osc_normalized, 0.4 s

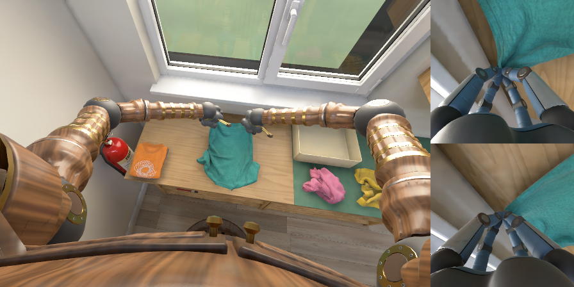R 761 -102 949, 48 0 -88, -15 99 -8, 0, tips 0 -8 181, 9 0 183, 1 11 180, -11 -1 181. L 762 128 949, 48 0 -88, -80 -42 -43, 1, tips 0 11 180, 11 -2 180, 0 -9 179, -12 -2 180. Base. Camera 104 10 1895, 46 7 -88, 15 -99 0

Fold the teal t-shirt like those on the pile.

[0.240, 0.012, -0.259, 0.001, -0.016, -0.001, 1.00, 0.000, 0.000, 0.000, 0.000, 0.000, 0.000, 0.000, 0.000, 0.000, 0.000, 0.000, 0.000, 0.240, 0.012, -0.256, 0.008, -0.021, 0.000, 1.00, 0.000, 0.000, 0.000, 0.000, 0.000, 0.000, 0.000, 0.000, 0.000, 0.000, 0.000, 0.000, 0.000, 0.000, 0.000]
